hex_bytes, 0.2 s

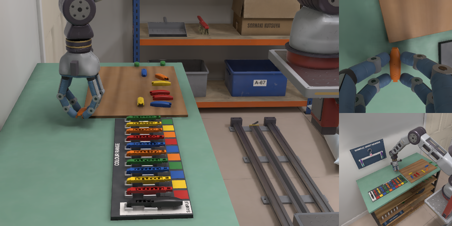R -205 471 1154, 0 100 0, 99 0 -11, 14, tips 18 -15 146, 18 15 146, -18 14 147, -18 -15 146. Base. Camera 511, 1 38 92, 100 -2 0

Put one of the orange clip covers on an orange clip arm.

7B38637467FF80192CFFF800800800800800800800800800800800800800800800
